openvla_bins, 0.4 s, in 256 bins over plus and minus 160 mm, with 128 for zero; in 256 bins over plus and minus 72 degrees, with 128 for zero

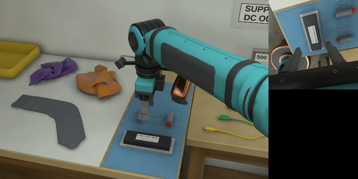R 39 57 902, 2 84 55, 25 -53 81, 62. Camera 684, -2 -83 -55

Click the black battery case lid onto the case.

done
